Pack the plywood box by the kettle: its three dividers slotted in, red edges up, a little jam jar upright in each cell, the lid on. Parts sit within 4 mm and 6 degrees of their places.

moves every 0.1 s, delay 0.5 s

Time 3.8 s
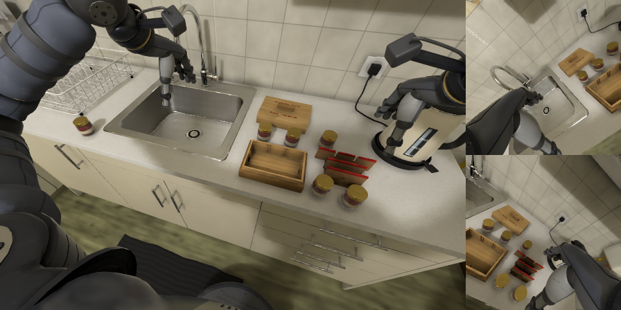C549 R577561321500600500536500593096t515488623i521606624m504606625r487607622l472604602e629539250 L469559354500600500464500407096t515512623i521394624m504394625r487393622l472396602e392551314

hold
B500500494
B500500479
R501500499 L501500500 B500500460
B500500449
L504499499 B500500449
B500500460
B500500479
L496500500
R496499501 L495501500
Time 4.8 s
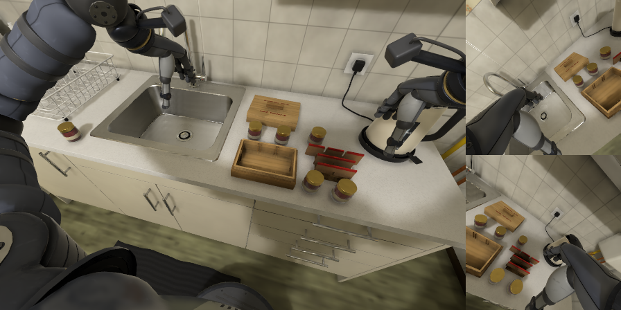C549 R578561320500600500536500593096t515488623i521606624m504606625r487607622l472604602e630539250 L469559354500600500464500407096t515512623i521394624m504394625r487393622l472396602e393551314

hold
L501500500
hold
hold
hold
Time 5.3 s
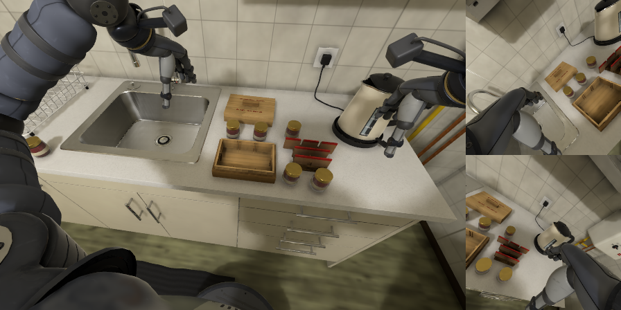C549 R577561320500600500536500593096t515488623i521606624m504606625r487607622l472604602e629539250 L469559354500600500464500407096t515512623i521394624m504394625r487393622l472396602e393551315

hold
hold
hold
hold
Li501500500r500513502l500503502
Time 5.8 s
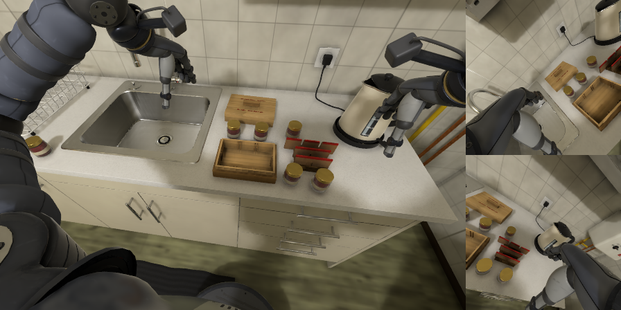C549 R577561320500600500536500593096t515488623i521606624m504606625r487607622l472604602e629539250 L469559354500600500464500407096t515512623i521394624m504394625r487393622l472396602e392551315

Li502500500m501500500r500546492l502524507
Li502500500m502500500r502561468l506556494
Lr503548450l507560465
Lr502519456l504536454
Ll501508468
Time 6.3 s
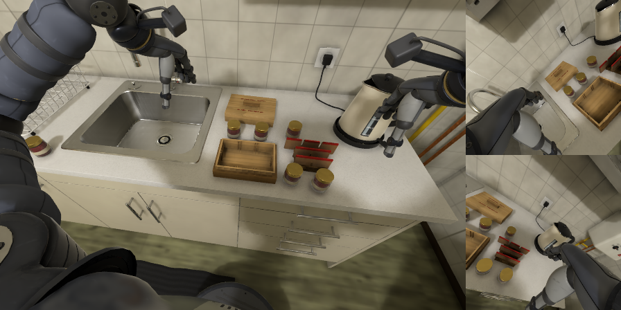C549 R577561320500600500536500593096t515488623i521606624m504606625r487607622l472604602e629539250 L469559354500600500464500407096t515512623i521394624m504394625r488394622l472396602e392551315

Lr500500492l500499486
Lt500499501i501503501m500502500r500500497
R504498493 L507503501t500490501i500513501m500510500l501500497
R509496482 L518508502500499500500t500488501i500514501m500512500
R516493471 L531513503500498500500t500485501i500511500m500512500
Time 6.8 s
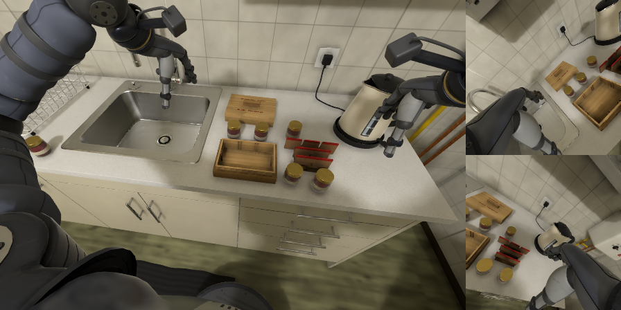C549 R577561320500600500536500593096t515488623i521606624m504606625r487607622l472604602e629539250 L469559354500600500464500407096t515512623i523394624m506394625r490460571l478462568e392551315

R521491463 L541518504500498500500t500487500i500510500m500512500
R519492464 L546520505500498500500t500487500i500511500m500512500
R514494472 L547521505500497500500t500487500i500511500m500512500
R507496485 L547522506501497500500t500488500i500511500m500512500
R502498495 L547522507501498500500t500490500i500512500m500512500
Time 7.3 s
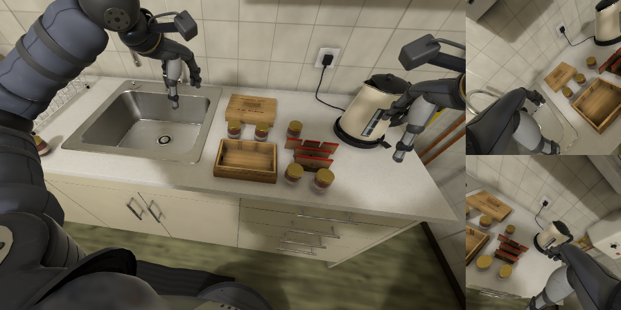C549 R580560315500600500536500593096t515488623i521606624m504606625r487607622l472604602e631539246 L474561355500600500465500406080t515502624i523408626m506404625r490460566l479461560e395552317

L547522507500498500500t500491500i500513500m500512500
L548522506500497500500t500491500i500506500m500507500e542507513
L548522505t500497500i500504500m500505500e542506510
L548521505501498500500t500496500m500503500e543508507
L547521505501497499500t500497499i500504499m500503499e544509504
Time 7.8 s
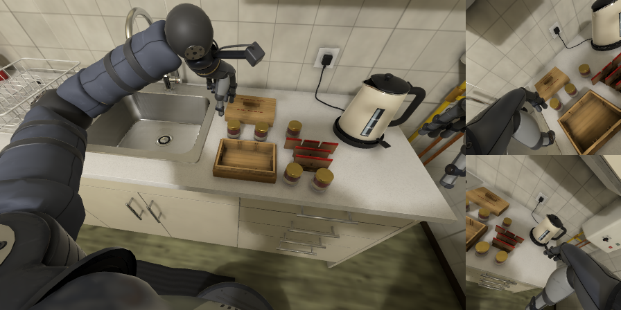C549 R587557302500600500536500593096t515488623i521606624m504606625r487607622l472604602e635540231 L499572358500600500469500405043t515482624i523425626m506424625r490460566l479461560e415557330

L547522506500497499500t500499500i500501500m501501500e543507502
L547522506500498500500t500499500
L547521506501498500500i500499500
L547521506501497499500
L547521506500497499500
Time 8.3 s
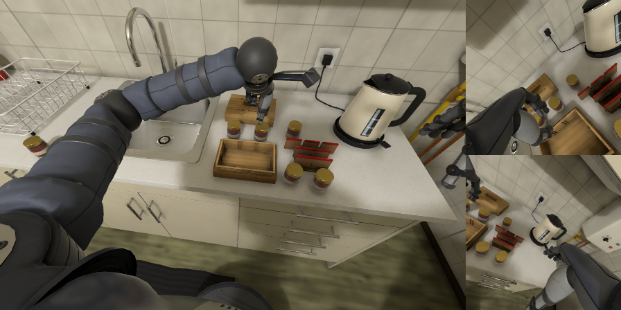C549 R587557302500600500536500593096t515488623i521606624m504606625r487607622l472604602e635540231 L525584361499600500474500404023t515473625i523435626m506434625r490460566l479461560e439561336

L546521505500498499500
L544520505501498500500
L537517505501498500500e537498487
L527511504
L514506502500499499500
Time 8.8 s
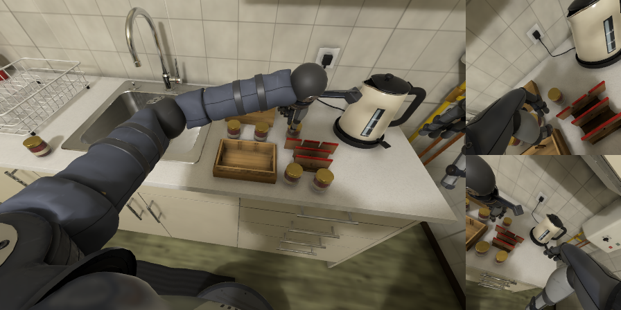C549 R587557302500600500536500593096t515488623i521606624m504606625r487607622l472604602e635540231 L553597364500600499479499402021t515471624i523436625m507435625r490460566l479461560e468566334

L504502501
hold
hold
L501508500
L501517500
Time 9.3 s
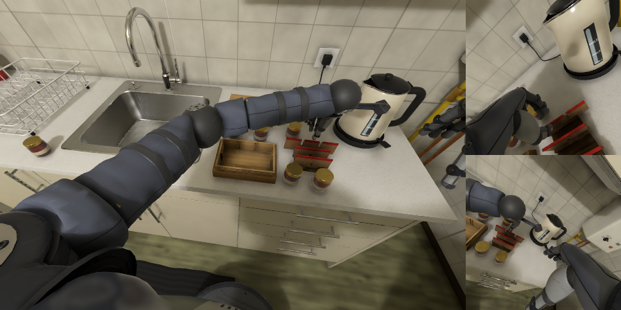C549 R587557302500600500536500593096t515488623i521606624m504606625r487607622l472604602e635540231 L569605366499600500481500402021t515471624i523435625m507435625r490460566l479461560e484565328

L500521500
L499520500501500499500t500496500i500504500m500505500e498506500
L499517500t500495500i500505500e498503501
L499514500t500495500i500505500m500506500
L500508500t500496500i500505500m500506500
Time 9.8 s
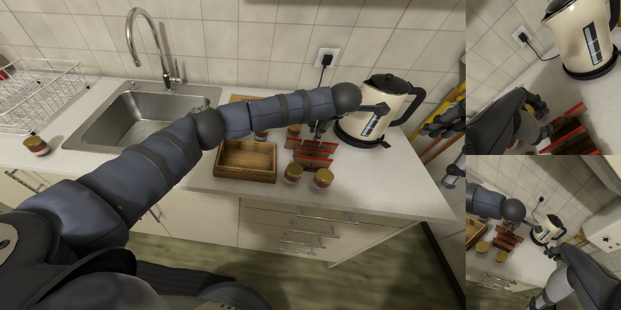C549 R587557302500600500536500593096t515488623i521606624m504606625r487607622l472604602e635540231 L570608366500600500482500402021t515471624i523435625m507435625r490460566l479461560e486567327

Lt500496500i500505500m500506500
Lt500496500i500505500m499506500
Lt499495500i500505500m499506500
Lt499495500i500505500m500502500
Lt500496498i500501499m500502498
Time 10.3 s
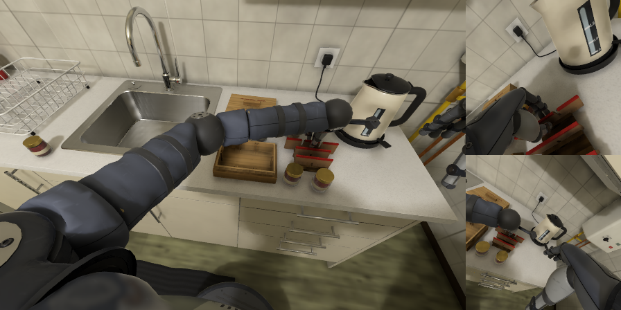C549 R587557302500600500536500593096t515488623i521606624m504606625r487607622l472604602e635540231 L570616366501600501482501402009t515466624i524441625m507442626r490460566l479461560e485570327

Lt501492497i499503498m500504497r500500498l500499498
Lt501488495i498504497m499506496r500500497l501500497
L500499500t501489496r500500497l501500497
L500489499t501489496i499505498m499506497r500500497l501500497
L500478499r500500497
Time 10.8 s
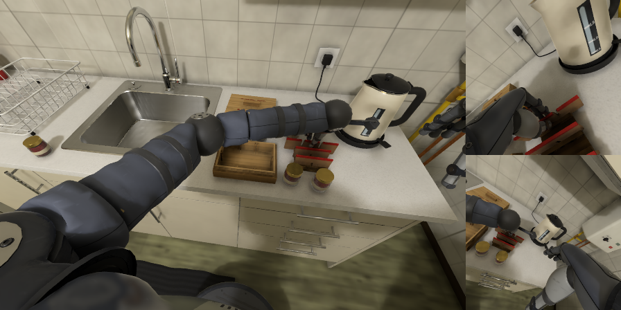C549 R587557302500600500536500593096t515488623i521606624m504606625r487607622l472604602e635540231 L570616366501600501482501402001t515463625i524447626m506446626r490460566l479461560e485570327

L499469500r500500497l500500498
L498465500r500500497l500500498
L491467497
L481472495500499501500i499506498r500499497l500499498
L467485492e467495513
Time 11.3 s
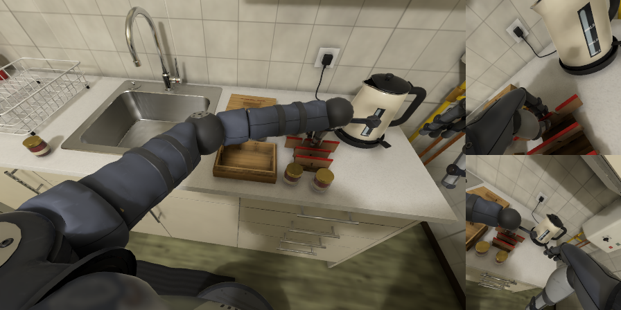C549 R587557302500600500536500593096t515488623i521606624m504606625r487607622l472604602e635540231 L570612366501600501482501402000t515461624i524446625m506447625r490460561l479461556e485568327

L456496489501499500500
L450504487r500499499l500499499
L448506486500499500500
L449506486501499500500
L450506486501499500500r500498499l500499499
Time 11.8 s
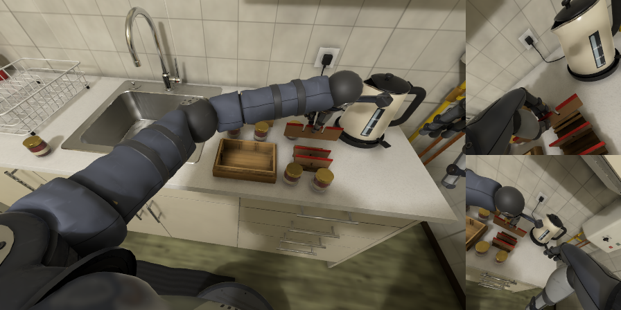C549 R587557302500600500536500593096t515488623i521606624m504606625r487607622l472604602e635540231 L562597364500600501482501402000t515461624i524447625m506447625r490460557l478460553e477562332

L451506487500499500500e453505499
L454505488500499500500e456502497
L463505490500499501500
L474504493
R501500500 L487502496
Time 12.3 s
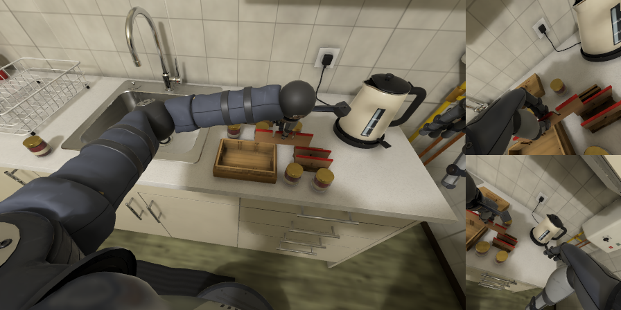C549 R587557302500600500536500593096t515488623i521606624m504606625r487607622l472604602e636540230 L538599358501600504484504401000t515461624i524447625m506447625r490459557l478459552e456567335

hold
hold
hold
L494501502499500497500
L488503503499501495500
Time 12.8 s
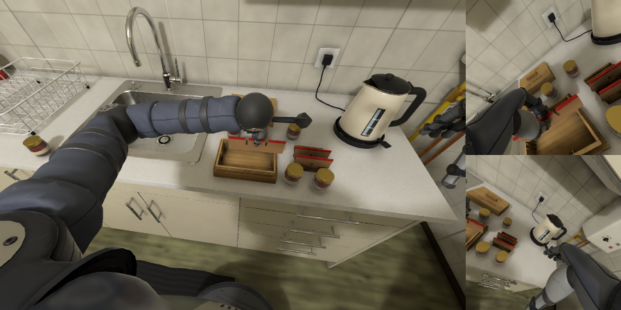C549 R587557302500600500536500593096t515488623i521606624m504606625r487607622l472604602e636540231 L519601353501600504485504401000t515461624i524447625m506447625r490457556l478458551e436569334

L486504503499502494500
L488504502499501495500
L493505501499500497500
L498507500
L498507500
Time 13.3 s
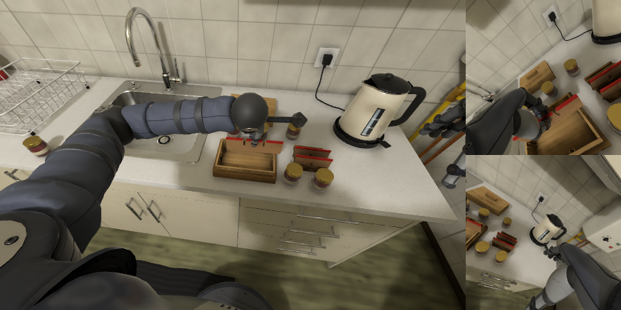C549 R587557302500600500536500593096t515488623i521606624m504606625r487607622l472604602e635540231 L516602353504600503485504401000t515461624i524447625m506447625r490457556l478458551e430570333

L495505501
L495504501
L498505500
L501509500501501502500
L503515500501500505500
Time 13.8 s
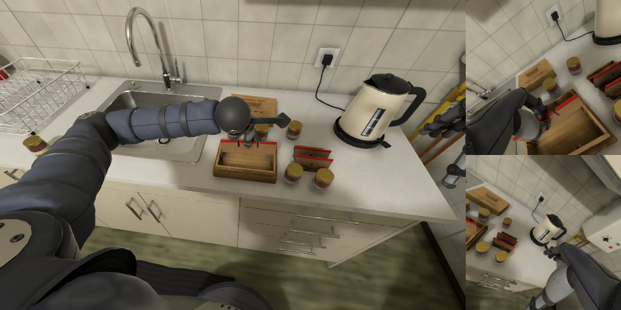C549 R587557302500600500536500593096t515488623i521606624m504606625r487607622l472604602e635540231 L513605354509600502484503401000t515461624i524447625m506447625r490457556l478458551e425571331

L503519500501500506500
L501520499500500505500e507504501
L500517500
L500511500
L500506500
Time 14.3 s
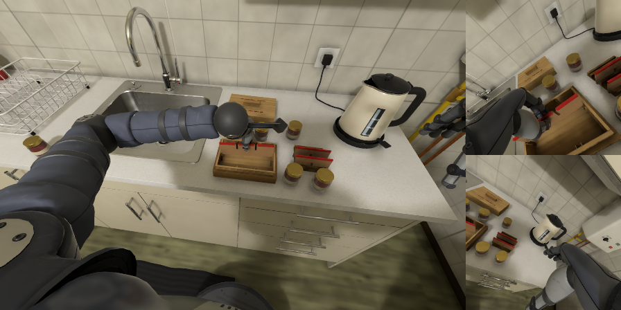C549 R587557302500600500536500593096t515488623i521606624m504606625r487607622l472604602e635540231 L512608354507600503484504401000t515461624i524447625m506447625r490457556l478458551e423573330

hold
L500501500
hold
Lt501492497i499505498m500504498
L500500500t500497499i499502499m500501499
